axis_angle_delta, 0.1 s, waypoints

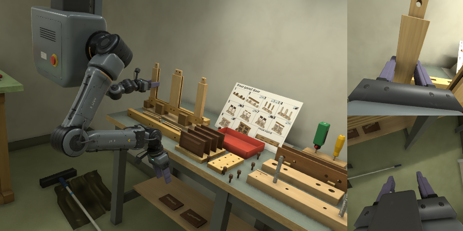R 250 -362 744, 27 -22 -94, -15 -97 18, 58. L 657 192 992, 100 0 0, 0 -100 0, 46. Base. Camera -579 -1133 1452, 69 63 -34, 70 -70 12

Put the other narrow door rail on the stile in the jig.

right position: 0.2 -0.3 0.3; rotation: -0.38 0.24 0.89 2.2
left position: 0.0 0.0 -0.1; rotation: -0.41 0.89 0.20 0.6; gripper: 6.0
base: 0.0 0.0 0.0
